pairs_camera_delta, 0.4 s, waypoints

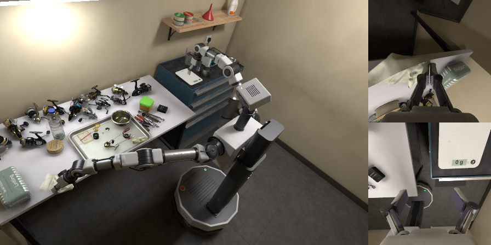R 74 -412 1776, -20 69 70, 70 -40 59, 96. L -671 350 1125, -74 57 35, -31 17 -94, 1. Camera 1940, 21 -69 -70

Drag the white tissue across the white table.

R: position x=+0 y=+0 z=+0 rotation rx=+0.0 ry=+0.0 rz=-0.1 | L: position x=+0 y=-1 z=-1 rotation rx=+0.0 ry=+0.1 rz=-0.1 grip=+14
